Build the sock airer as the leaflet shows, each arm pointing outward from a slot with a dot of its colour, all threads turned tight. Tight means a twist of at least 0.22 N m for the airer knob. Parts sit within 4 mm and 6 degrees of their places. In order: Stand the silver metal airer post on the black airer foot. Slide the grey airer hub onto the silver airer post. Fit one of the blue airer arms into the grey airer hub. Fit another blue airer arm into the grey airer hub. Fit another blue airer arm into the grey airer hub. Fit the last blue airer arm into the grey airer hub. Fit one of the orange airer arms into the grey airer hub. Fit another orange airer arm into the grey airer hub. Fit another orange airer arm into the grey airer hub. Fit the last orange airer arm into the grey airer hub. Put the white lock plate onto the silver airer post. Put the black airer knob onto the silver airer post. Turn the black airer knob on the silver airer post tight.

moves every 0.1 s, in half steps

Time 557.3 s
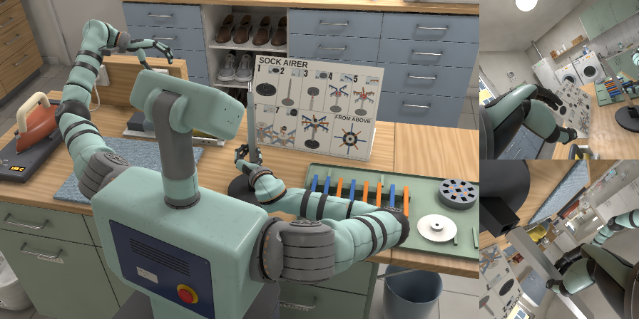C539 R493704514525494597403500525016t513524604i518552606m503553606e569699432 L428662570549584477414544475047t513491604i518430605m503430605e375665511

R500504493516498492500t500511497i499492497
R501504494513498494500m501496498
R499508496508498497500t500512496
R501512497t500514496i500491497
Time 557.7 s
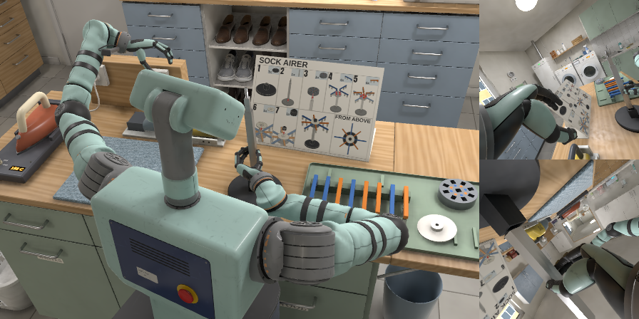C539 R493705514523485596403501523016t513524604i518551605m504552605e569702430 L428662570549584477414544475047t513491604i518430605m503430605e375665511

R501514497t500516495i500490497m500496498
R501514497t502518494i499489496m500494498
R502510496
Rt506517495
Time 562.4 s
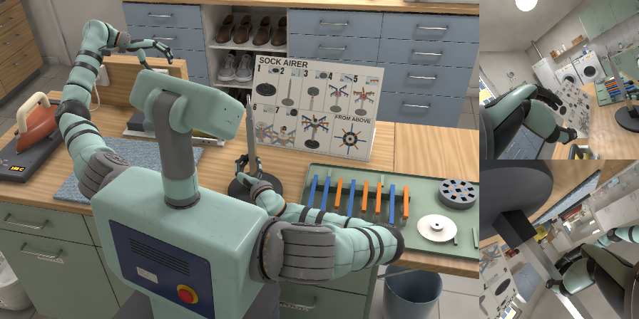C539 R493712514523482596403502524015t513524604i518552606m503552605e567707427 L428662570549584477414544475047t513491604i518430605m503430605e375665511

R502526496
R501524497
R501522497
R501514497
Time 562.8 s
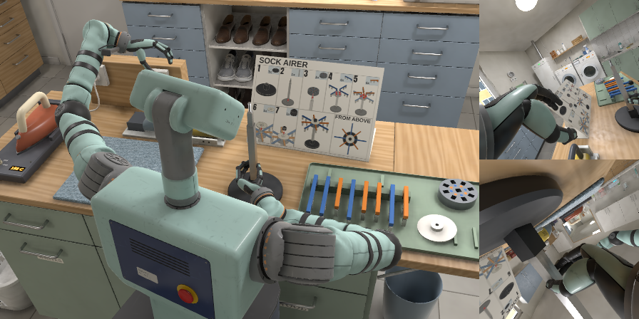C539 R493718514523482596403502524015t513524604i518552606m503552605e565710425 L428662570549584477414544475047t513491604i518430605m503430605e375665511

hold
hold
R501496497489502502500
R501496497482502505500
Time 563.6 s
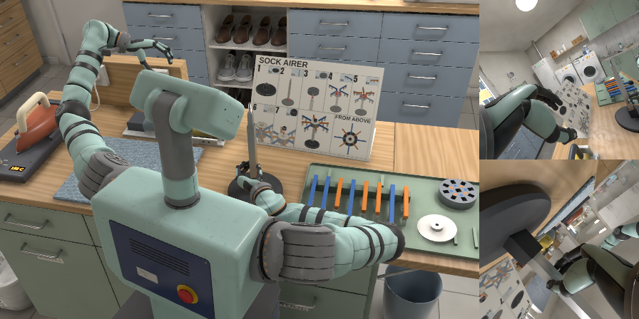C539 R493718514524500597403502524015t512524604i518552605m503552605e567706428 L428662570549584477414544475047t513491604i518430605m503430605e375665511

R501496497496500501500
Rt501516495i499489496
hold
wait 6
Rt501513496i500493497m501497499
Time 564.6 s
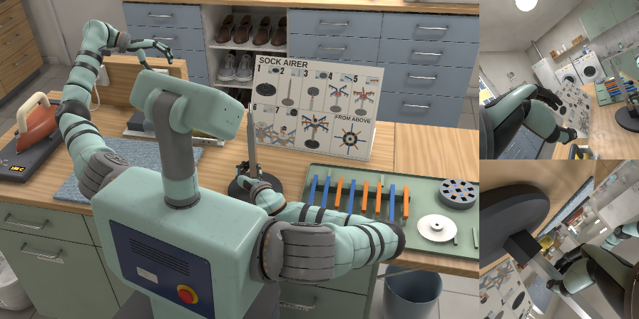C539 R493718514524501597403502524015t512524604i518552605m503552605e567705428 L428662570549584477414544475047t513491604i518430605m503430605e375665511

Rt500499501i500510501m500506501
Rt498475501i501536497m500528500
Rt500454492i502549490m500545494
Rt501453487i500543486m500547487
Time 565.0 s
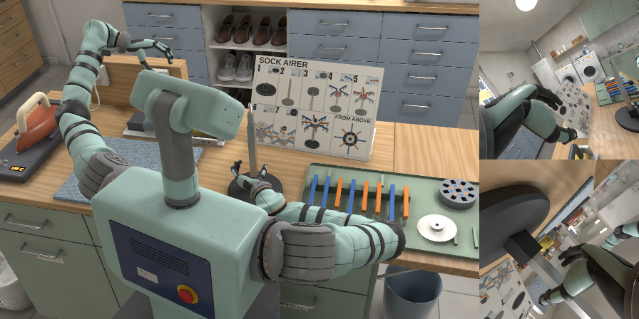C539 R493718514524501597403502524081t511493604i519592601m503587603e567705428 L428662570549584477414544475047t513491604i518430605m503430605e375665511

Rt501468486
Rt501484489i499511493
Ri499505495m500507495
hold
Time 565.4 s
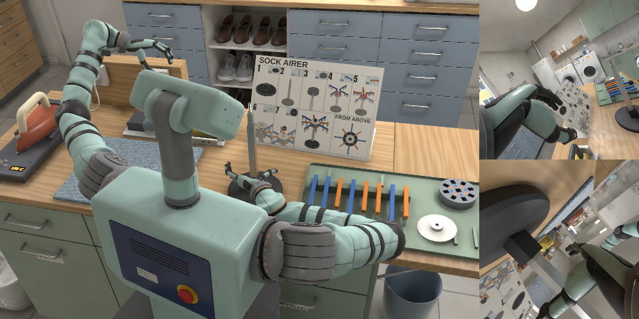C539 R493718514524501597403502524081t513470590i518609591m503610592e567705428 L428662570549584477414544475047t513491604i518430605m503430605e375665511

Rt500499498m500502498
R501496494t500502502i500497503m500496503
R497486481t500504504i500496504m500495504
R492472462t500504504m500495504e509490496
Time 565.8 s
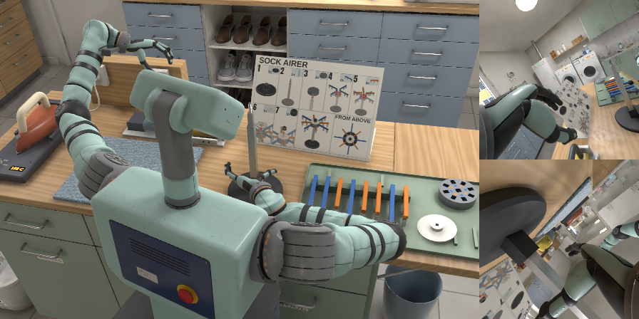C539 R492717511524501597403502524081t513472592i518607593m503607594e568705428 L428662570549584477414544475047t513491604i518430605m503430605e375665511

R486456440t500502501i500499501m500499500e513488494
R488444424499502503500t500509505i500494503m500497501e513494487
R519444439500512514500t500501501i500498501m500499501e514508471
R557450467498524526500t500504503i500494503m500497502e517516457
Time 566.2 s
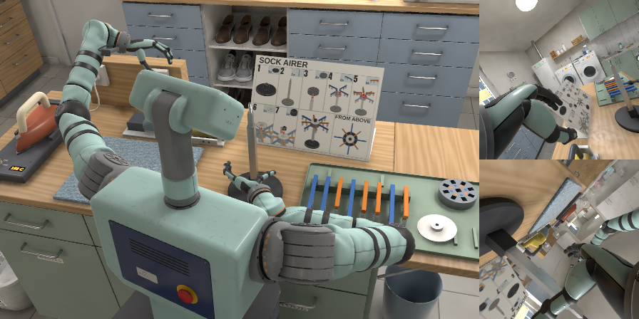C539 R495706499530504595405496530081t513477596i517603595m503604595e571704424 L427662570549584477414544475047t513491604i518430605m503430605e375665511

R582462493498532533500t500496498i500501500m500500501e514518452
R593470510499534534500t500503502i500498502m500498501
R598474517497536536500t500497499i500503499m500501500
R597476519497536536500t500498499
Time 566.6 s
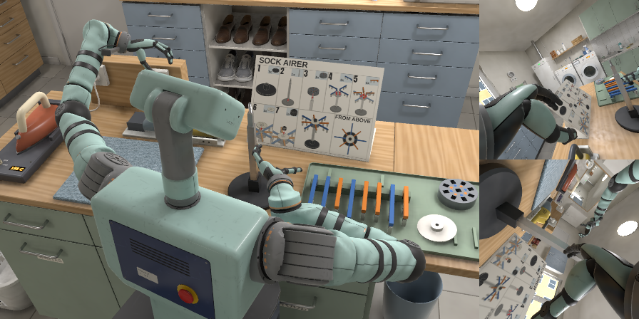C539 R515700501549518585419474553081t513476596i517603596m503604596e574707415 L428662570549584477414544475047t513491604i518430605m503430605e375665511

R598478521497536536500t500497498e503510476
R599478518497536536500e503506483
R600478517498536537500e501506487
R602480516498536537500e497506492
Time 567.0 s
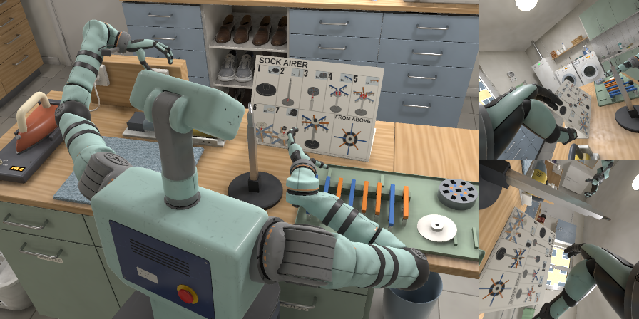C539 R537697505562536570445457571081t513474595i518604595m503604596e575708410 L428662570549584477414544475047t513491604i518430605m503430605e375665511

R603482513497536536500e496506498
R600484510497536536500e497504502
R599488508497536536500
R601492507497536536500
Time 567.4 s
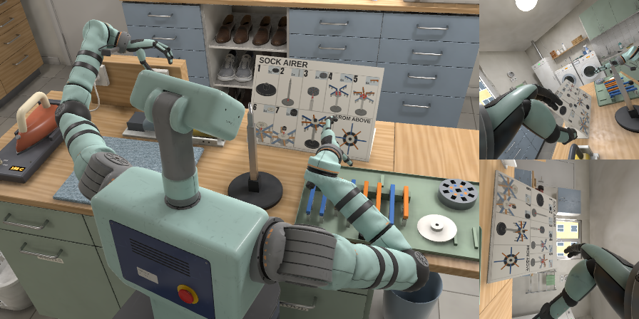C539 R559695508566555551478449583081t513474594i518604595m503604596e575709410 L428662570549584477414544475047t513491604i518430605m503430605e375665511

R603496503497536536500
R604498500497536536500
R602504497496536537500e499494513
R602508494496536537500e500490514
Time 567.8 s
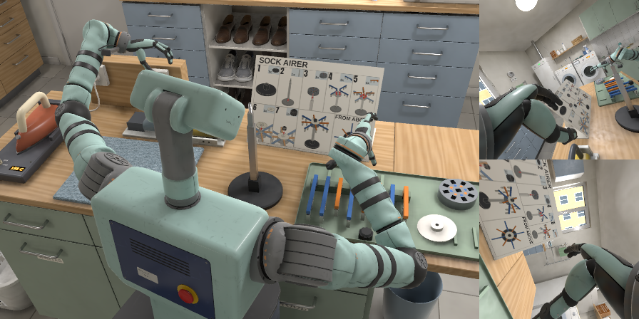C539 R580696508559574532514451586081t513474594i518604595m503604596e575709411 L428662570549584477414544475047t513491604i518430605m503430605e375665511

R603510492497536536500e498492516
R603514489497536536500e499490517
R604518486497536536500e503486519
R603520484497536536500
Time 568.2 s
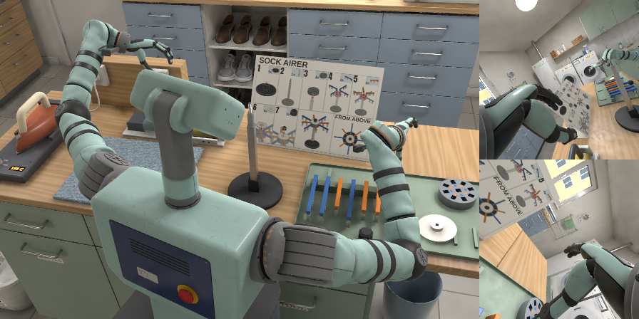C539 R602701506543589516548462579081t513474594i518604595m503604596e575706415 L428662570549584477414544475047t513491604i518430605m503430605e375665511

R603524482497536536500
R602526480497534536500
R601526478497534536500
R603530477496536534500
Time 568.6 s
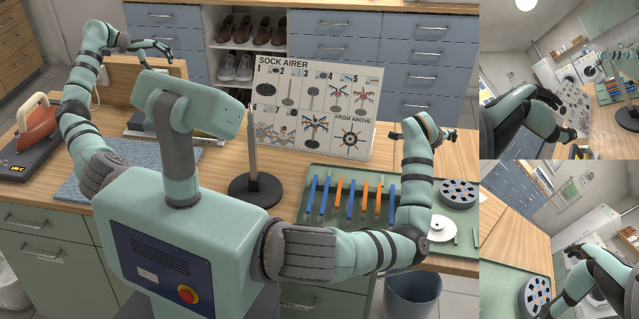C539 R623707502520598505574481564081t513474594i518604595m503604596e576701420 L428662570549584477414544475047t513491604i518430605m503430605e375665511

R599546479496534534500
R590562483497530531500
R562572485499522520500
R535572488499514510500
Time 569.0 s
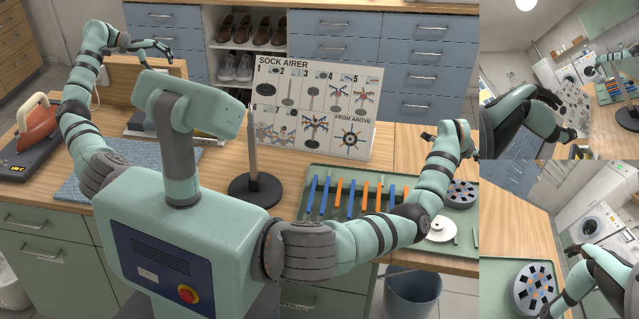C539 R639722500501600500587499549081t513474594i518604595m503604596e577691427 L428662570549584477414543475047t513491604i518430605m503430605e375665511

R516556492
R504536495
R499518496
hold
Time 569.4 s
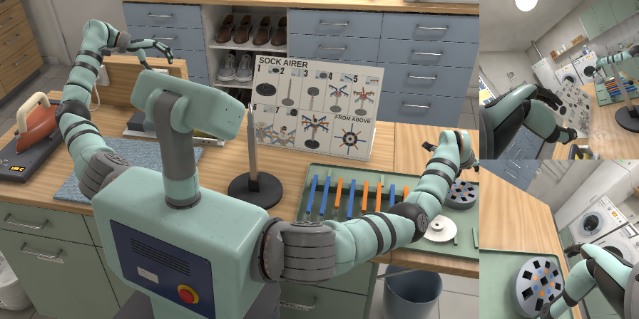C539 R641729499500600500588500548081t513474594i518604595m503604596e576691428 L428662570549584477414544475047t513491604i518430605m503430605e375665511

hold
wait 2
R499498496501500502500
hold
hold
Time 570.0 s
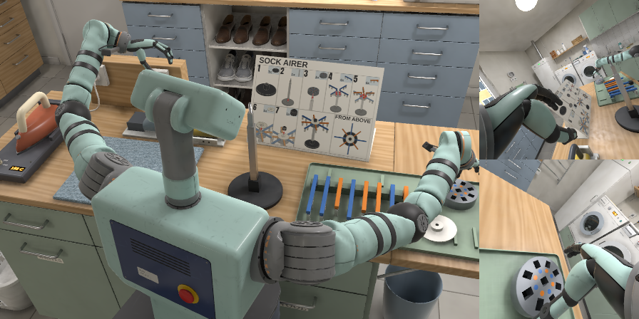C539 R641729499500600500588500547081t513474594i518604595m503604596e576691428 L428662570549584477414544475047t513491604i518430605m503430605e375665511

hold
R498510497
R497524495499502498500
R497532495
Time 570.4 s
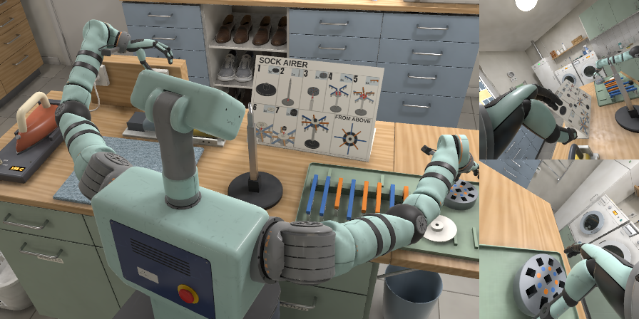C539 R640733499500600500588500547081t513474594i518604595m503604596e576692428 L428662570549584477414544475047t513491604i518430605m503430605e375665511

R498536497
R498532497
R498524497
R498512497
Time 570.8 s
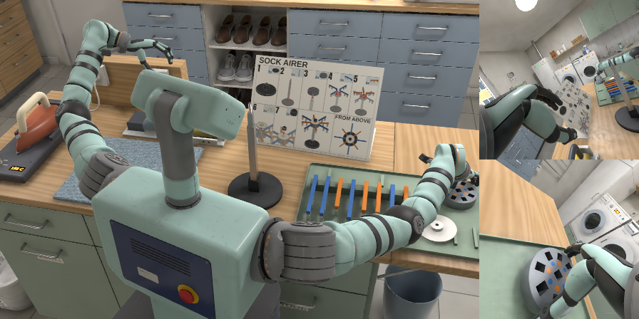C539 R640740499500600500588500547081t513474594i518604595m503604596e575694429 L428662570549584477414544475047t513491604i518430605m503430605e375665511

hold
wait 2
Rt500505503i500493504m500494504
Rt500511507i500489507m500489507
Rt500507505i500497501m500499500
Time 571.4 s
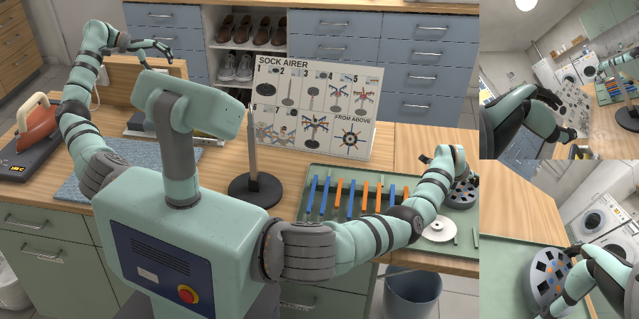C539 R640740499500600500588500547081t513478597i517599599m503599600e575694429 L428662570549584477414544475047t513491604i518430605m503430605e375665511

R499498496t500504501i500499500m500501498
Ri500498500
Rt500505501i500494503m500498501
Rt500505502i500494503
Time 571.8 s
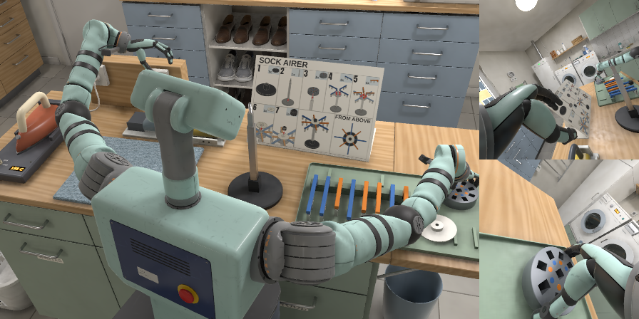C539 R640740499500600500588500547081t513482598i518597599m503599599e575694429 L428662570549584477414544475047t513491604i518430605m503430605e375665511

Rt500505503i500494503m500497502
Rt500507503i500493503m500497501
Rt500508503i500492503m500497501
R498490497t500510503i499491503m500496501
R498478497t500510504i499490504
R498460497t501511504i499490504m500496501
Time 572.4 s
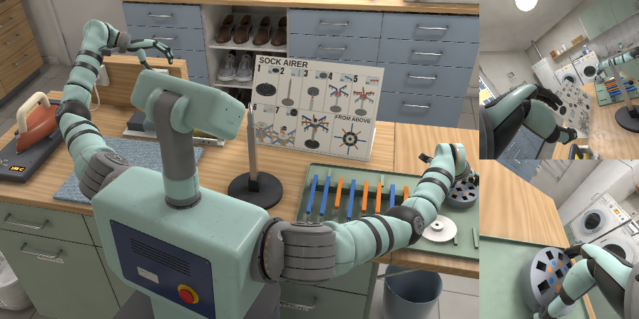C539 R640738499500600500588500547081t512483599i518596599m503596600e575694428 L428662570549584477414543475047t513491604i518430605m503430605e375665511

R498446497t501513504i499489504
R499432496t501515504i499488504m500496501
R498422497t500516505i499487505m500495502
R498430497
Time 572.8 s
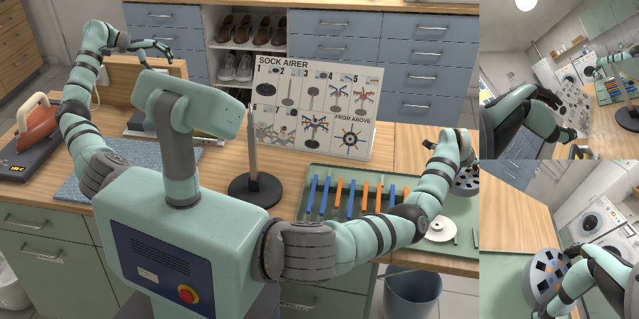C539 R640724499500600500588500547081t513484600i518596600m503595601e577691428 L428662570549584477414544475047t513491604i518430605m503430605e375665511

R499448498t500517505i499485505m501494502
R499468498t500519505
R501484497t500521505i499484504
hold
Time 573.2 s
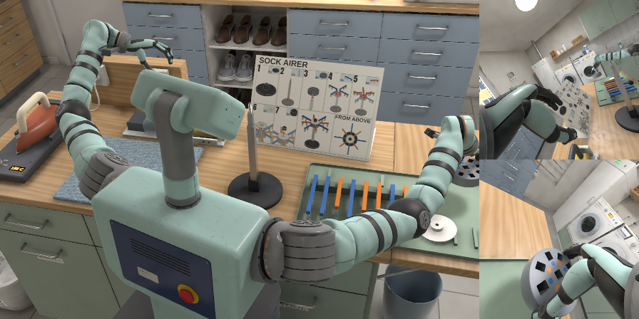C539 R640717499500600500588500547081t513483600i518595600m503595602e577688429 L428662570549584477414543475047t513491604i518430605m503430605e375665511

R498496497t500522505i499483504m500493501
Rt500523505i499482505
hold
Rt501525505i499481505m501492501
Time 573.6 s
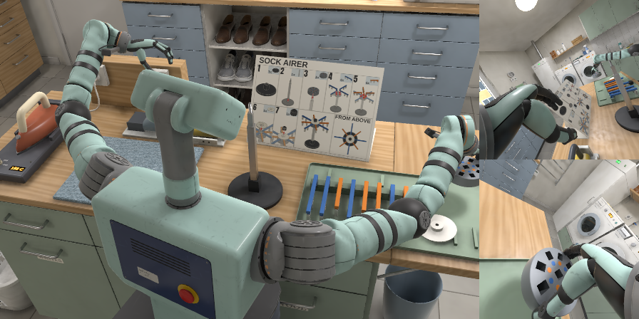C539 R640717499500600500588500547081t512484600i518596600m503595601e577688429 L428662570549584477414544475047t513491604i518430605m503430605e375665511

Rt501526505i499479505m501491501
R498498497
Rt500528505i499477506m501490502
hold
hold
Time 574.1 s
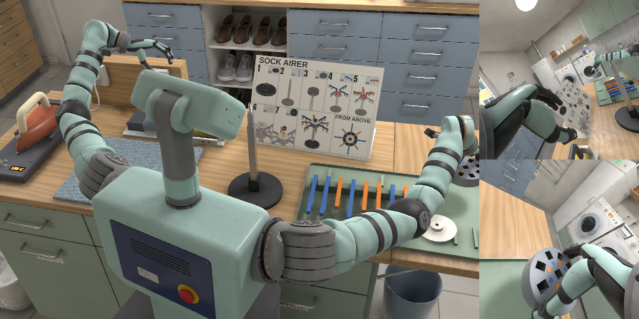C539 R640717499500600500588500547081t513485601i518596600m504596601e577689429 L428662570549584477414543475047t513491604i518430605m503430605e375665511

R489482498500492500500e504496495
R474466501500484500500e506500491
R457454504500474500500t500526504
R442444510500464500500t500525504i498477505
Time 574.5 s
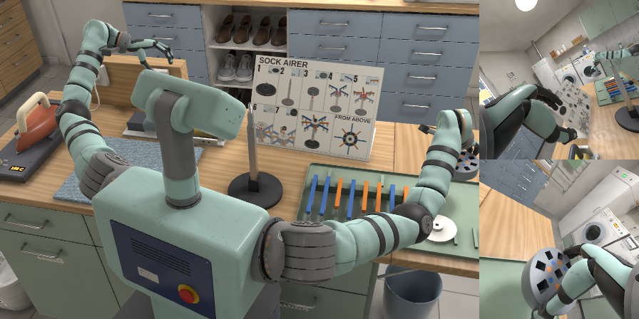C539 R633710500501600500580500560081t513485601i518597600m504596601e578690426 L428662570549584477414543475047t513491604i518430605m503430605e375665511

R425432514501454502500t500524504
R413420517499446503500t499523504i498478505
R410416519498442501500
R407414519500440500500i499477506m501489502
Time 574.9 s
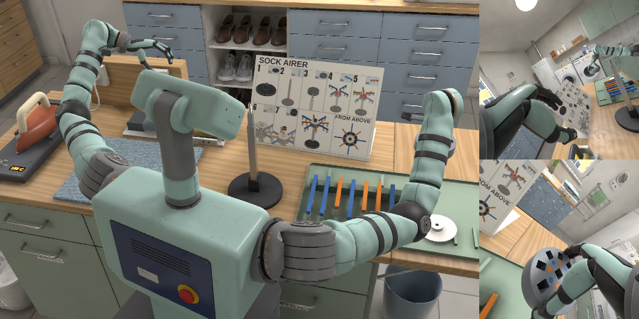C539 R615694505501600500550500586081t513485601i518596600m504596601e577690427 L428662570549584477414543475047t513491604i518430605m503430605e375665511

R407414519499440503500
R407414519499440503500
R404416518499440503500
R404418518499442503500
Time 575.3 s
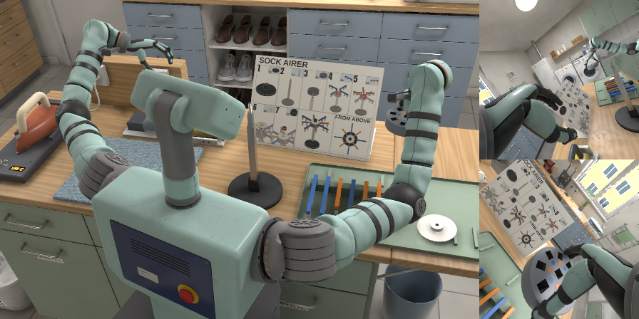C539 R594677509500600500508500600081t513485601i518596600m504596601e575683434 L428662570549584477414543475047t513491604i518430605m503430605e375665511

R403422517501442502500
R402428515500440500500
R398434513498440501500
R394440511499440503500
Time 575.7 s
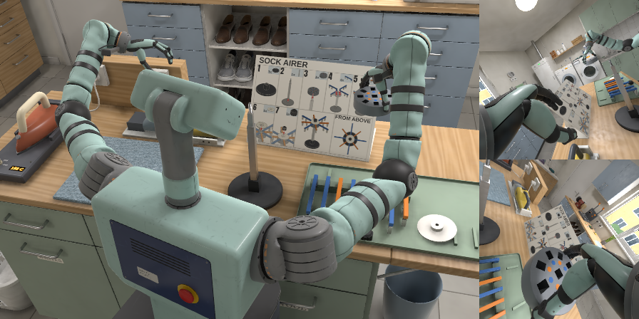C539 R572663513501600499465501594081t513485601i518596600m504596601e571672442 L428662570549584477414543475047t513491604i518430605m503430605e375665511

R393446509501440502500
R392452507501440502500t499522504i498476506m501488502
R389458507501442502500
R385466505499442503500
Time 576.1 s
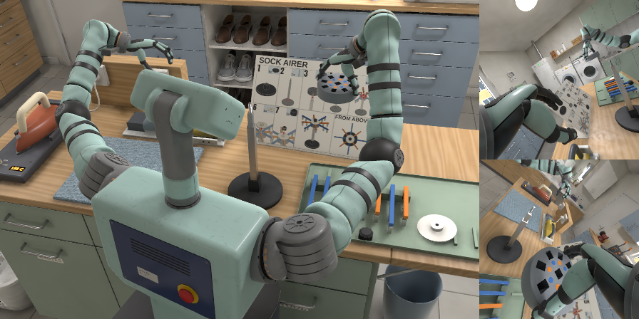C539 R548654515501600500428501569081t513485601i518596600m504596601e564662449 L428662570549584477414543475047t513491604i518430605m503430605e375665511

R381474502498440501500e457458529
R380478501501440502500
R379484499501442502500
R376488498501442502500
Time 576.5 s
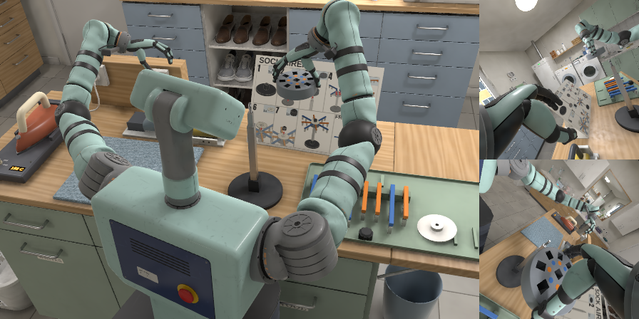C539 R522650516501600500405501531081t513485601i518596600m504596601e554654456 L428662570549584477414543475047t513491604i518430605m503430605e375665511

R376490498499442503500
R381492498498444501500t499521504e417456524
R400502497500454500500e429464516
R425514495501464502500
